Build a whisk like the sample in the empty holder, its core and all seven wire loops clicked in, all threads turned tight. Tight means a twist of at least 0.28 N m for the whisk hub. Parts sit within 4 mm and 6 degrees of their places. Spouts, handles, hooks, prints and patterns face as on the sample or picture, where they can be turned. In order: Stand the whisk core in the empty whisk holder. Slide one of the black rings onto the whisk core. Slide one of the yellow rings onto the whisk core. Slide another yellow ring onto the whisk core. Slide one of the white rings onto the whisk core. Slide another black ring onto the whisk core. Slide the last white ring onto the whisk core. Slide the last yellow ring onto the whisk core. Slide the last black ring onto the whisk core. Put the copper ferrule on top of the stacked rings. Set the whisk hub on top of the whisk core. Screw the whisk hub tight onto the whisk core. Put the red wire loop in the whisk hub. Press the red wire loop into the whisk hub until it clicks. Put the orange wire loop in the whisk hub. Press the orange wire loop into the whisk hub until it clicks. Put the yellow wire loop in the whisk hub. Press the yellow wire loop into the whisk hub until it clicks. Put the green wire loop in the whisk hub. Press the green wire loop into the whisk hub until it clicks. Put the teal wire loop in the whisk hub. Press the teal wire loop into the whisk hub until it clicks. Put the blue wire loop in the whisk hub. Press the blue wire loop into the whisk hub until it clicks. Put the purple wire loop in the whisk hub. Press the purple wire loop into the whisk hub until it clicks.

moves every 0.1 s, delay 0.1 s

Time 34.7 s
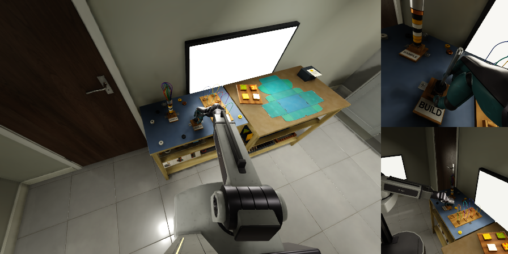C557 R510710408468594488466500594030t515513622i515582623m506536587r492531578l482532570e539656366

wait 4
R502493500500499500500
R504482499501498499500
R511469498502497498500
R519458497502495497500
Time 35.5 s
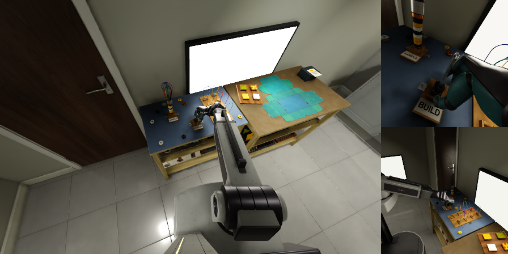C557 R512702408470595489464499593030t515513622i515582623m506536587r492531578l482532570e541649365

R527454498502494497500
R533455499503494497500
R539458502503496497500
R544463504502498498500
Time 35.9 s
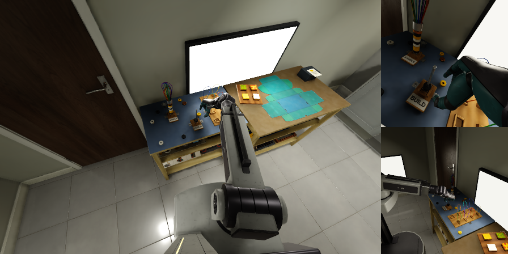C557 R526682407475597491457497590030t515513622i515582623m506536587r492531578l482532570e552632363

R549469508501500499500
R552475511501502500500
R554481513500505501500
R555486514500506501500
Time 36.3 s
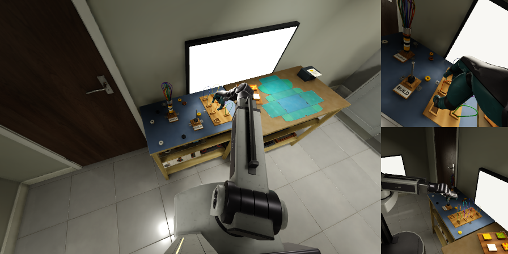C557 R546671410476597493458496591030t515513622i515582623m506536587r492531578l482532570e569623366

R555493515499506501500
R556499516499507502500
R555508516499507502500
R554517515499506502500
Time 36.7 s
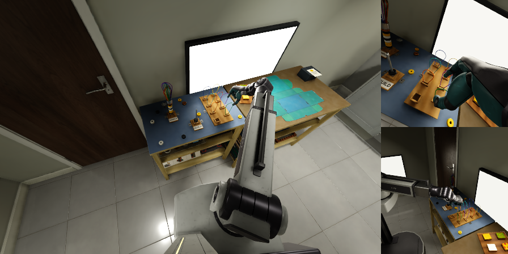C557 R570669416472596495468495595030t515513622i515582623m506536587r492531578l482532570e589623372

R548529513498504502500
R539540510498502502500
R530548506498500501500
R521553503498498500500
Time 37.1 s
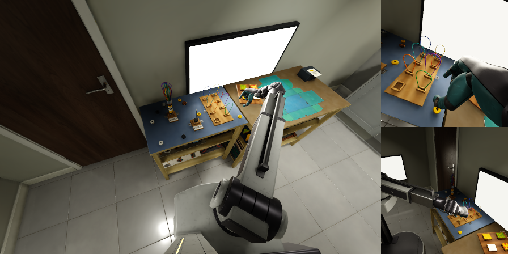C557 R589683421468594494472497596030t515513622i515582623m506536587r492531578l482532570e606638378

R514554501498497500500
R508553499498496500500
R504545498499497500500
R501532499499498500500
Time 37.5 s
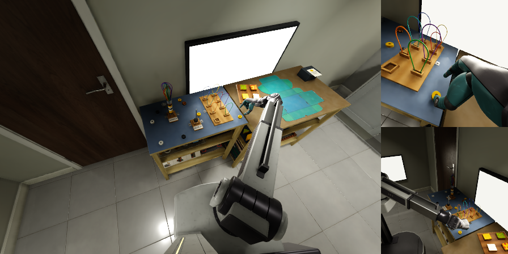C557 R595706421467594489467499595030t515513622i515582623m506536587r492531578l482532570e612657380

R500518500
hold
R500501500
hold
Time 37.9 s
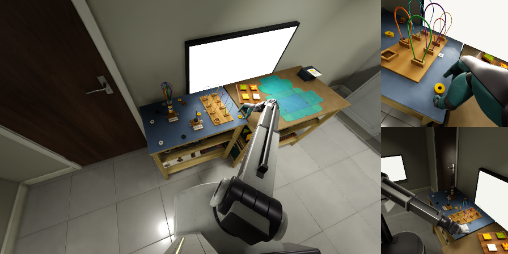C557 R595713421467594488466500594030t515513622i515582623m506536587r492531578l482532570e612661381

Ri500502500
R499504501t500503500i500499500
R499510501t500507500i500496500
R499513501t500510500i500492500
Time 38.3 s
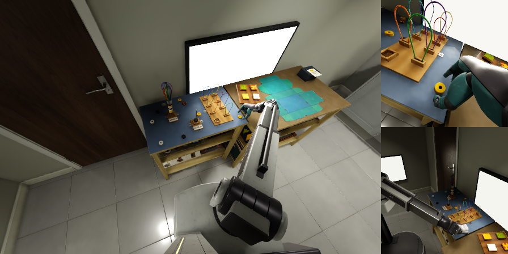C557 R595715421468594488466500594027t515516622i515580623m506536587r492531578l482532570e612663381

R499512501t500509500i500491500
R500508501i500492500
Rt500503500i500492500
Rt499504500i500492499
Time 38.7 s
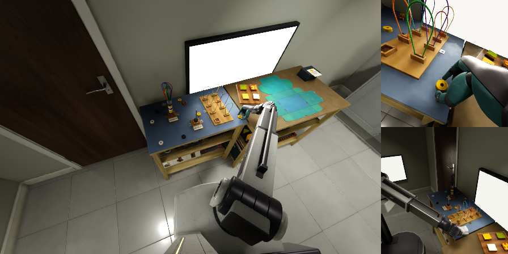C557 R595719421468594488466500594013t516524622i515570623m506536587r492531578l482532570e612666381

Rt499507500i500493499
Rt499500500i499500500
Rt500506498i501495499m500500499r500500499
Rt501511496i502488498m500498496r500499496l501499497
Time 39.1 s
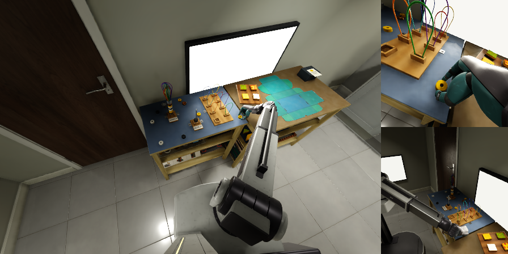C557 R595719421468594488466500594010t516526622i515566623m506536586r492531578l482532570e612665381

Rt501515495i503484497l502499496
Rt500511497i501489498m500498496r500499496
R500494500t499505499i500495499m500498496r500499496l502499496
R500484500m500498496r500499496l501499496
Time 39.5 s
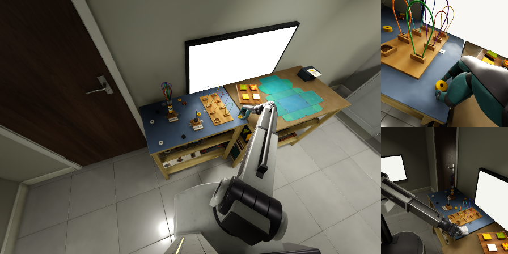C557 R595718421468594488466500594009t515525622i515565623m506534582r492530574l483531565e612665381

R500470501500501500500t501506498m500499496r500499496
R500456501500502500500m500499496r500499496l501500498
R498446500501503500500r500499496l500501498
R494443500501503500500t501508498m500500497r500500496
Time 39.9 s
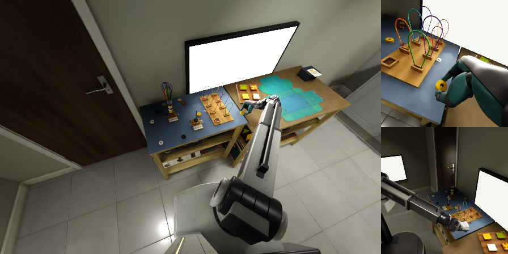C557 R595700421468594490469499595008t516525622i515565623m506532577r492529570l483530561e611649379

R487443499500503500500t500509498i501493499m500500497r500500496l500501498
R479445497500502501500t500511497i501492498m500500497r500500496l501500498
R468453496500502501500t501512497i502490498m500500496r500500496l501500498
R457463494t501513497i502488498
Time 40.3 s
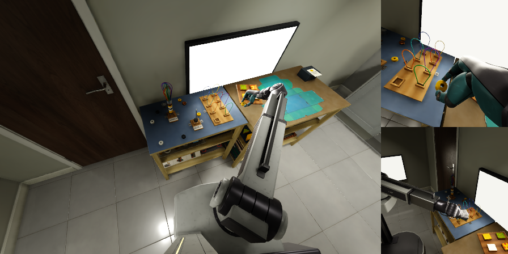C557 R586676419467594492473499596008t515526621i515565623m507532573r492529566l483531558e602629376

R448473493t502514496i502486497m500500497r499500497
R444483492500499500500
R442491492t501515496i502484496
R442496492500498501500
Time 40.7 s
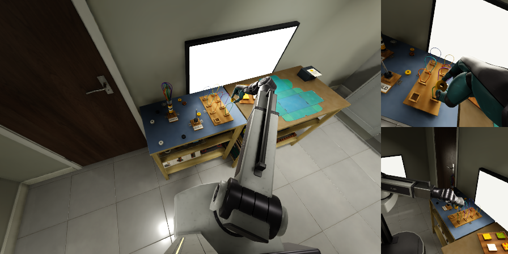C557 R558668415468594492472499596007t516526622i516565623m507532570r492529565l483531557e581622371

R442500491
R441503491499498501500
R442506492499498501500
R442508492500498500500
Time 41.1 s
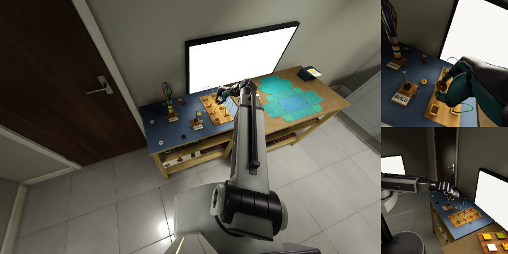C557 R536669412468594490470500595007t516526622i516564622m507532570r492529565l483531557e560622367

R445509492500498500500
R447512492500498501500
R458514494500498501500
R473514496
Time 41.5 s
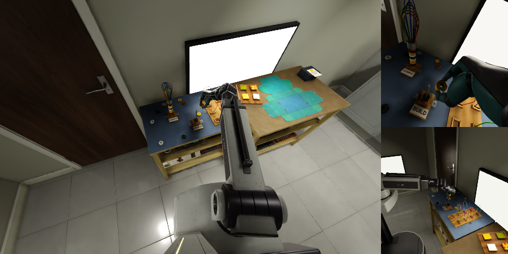C557 R512674408468594489466500594007t516526622i516564622m507532570r492529565l483531557e542626364

R486510498
R496504500t501512497i501490498
R500501501t501508498i501494499
Rm500500502r500501499l500500502
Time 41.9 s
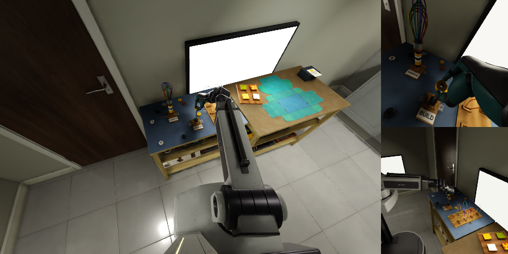C557 R510676407468594489466500594008t516526622i515566623m507532570r492529565l483531557e539628363

Rr500501500
R501503502499500500500m500500502l501500503
R501508502
R501514502
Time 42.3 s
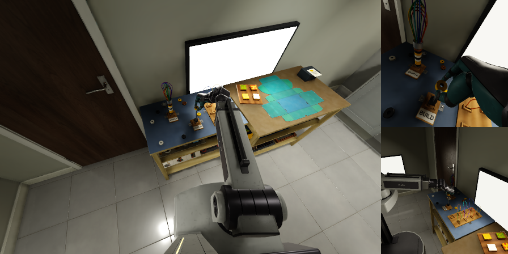C557 R510678408468594488466500594008t516526622i516566623m507532573r492530566l483531559e539630364

R501518501
R501526501
R501535501
R501541501
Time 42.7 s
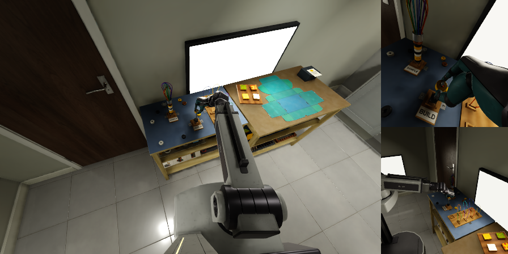C557 R510690408468594488466500594008t516526622i516566623m507532573r492530566l483531559e539639365

R500542500t501509498i501491498l501500501
R500535500t501510498i501489498m500500499r499500498l501500500
R501525501t501512497i501488498m500500498l501500499
R501514501t501514496i502486497r500500497
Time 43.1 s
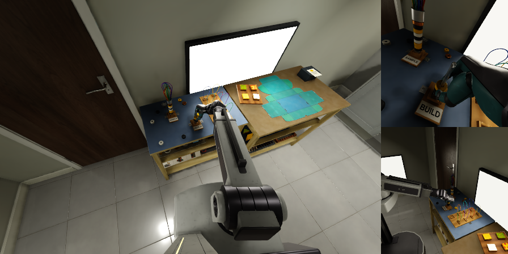C557 R510705408468594488466500594008t516526622i515565623m507532572r492529566l483531558e539652365

Rt500509498i501492499
R500501500t500508498i501494499m500500501l501500501
Rr499500500
Rm500500502l500500502
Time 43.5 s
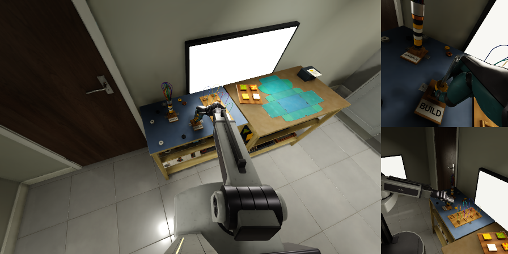C557 R510706408468594488466500594008t516526622i516565623m507532572r492529565l483531558e539653365

R501499501t500504499i500497499m500500501l500500501
Rt501500500i499500500m500500499r500500499l500500499
Rt500499500i500501500
hold
Rt500499500i500501500l501500500
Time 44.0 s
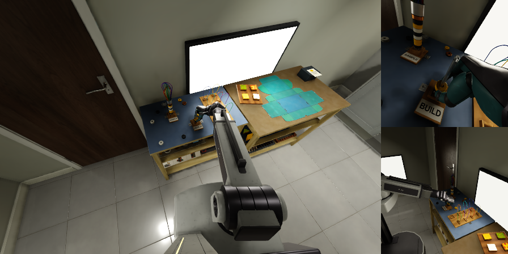C557 R510706408468594488466500594010t516524622i515566623m507533572r492529565l482531557e539653365

Rt500499500i500502500
Rt500495500i500506500m500500501r500500501l501500502
Rt500493500i500510500m500502505r500501505l500501505
Rt499491500i499511500m500502510r499501506l500500505
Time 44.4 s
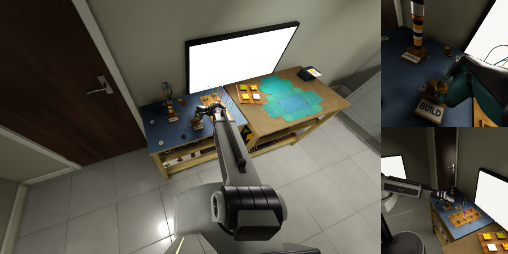C557 R510706408468594488466500594015t516521622i515570623m507533572r492529566l483530558e539653365

Rt499492500i499509500m500501506l500501509
Rt499496500i500505500m500500507r500501503l500501505
Rm500501506r500501503l500502505
Rt500501500r500501503
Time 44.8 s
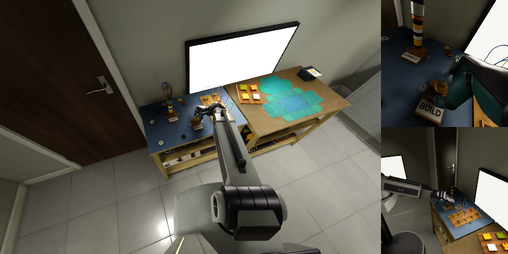C557 R510706408468594488466500594029t515513622i515581623m507534582r492531573l482531565e539653365

Rr499501503
R503493502m499502502l500500502
R506482504500499499500r500500502
R509475514500498498500
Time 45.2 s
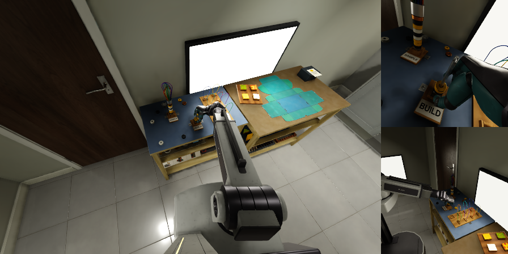C557 R510704408468594488466500594030t515514622i515581623m506536586r491532576l481532568e540649366

R511474527500498498500l501500502
R502481539499500499500r500500501
R486491547496502500500
R473500550495505502500
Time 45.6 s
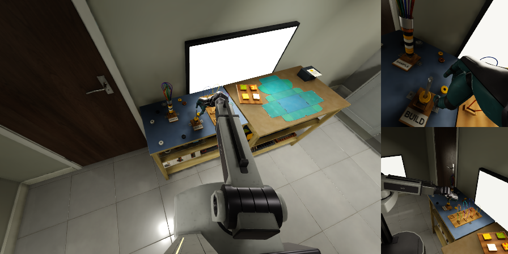C557 R512694421471595486465503594030t515514622i515581623m506537587r491532578l482532570e539642382

R468506549496509503500
R466511546498513504500
R465515543499517505500
R466517539501519505500
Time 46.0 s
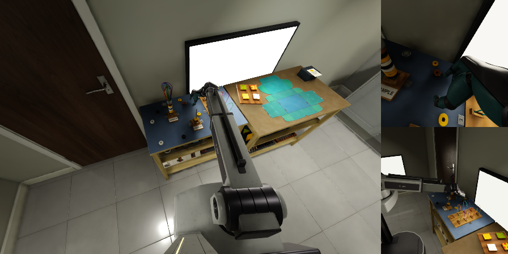C557 R497697442464592486479507598030t515514622i515581623m506537587r491532578l482532570e526647400

R468519536503521505500
R470522532504523505500
R472524529504523504500
R478524522504518503500
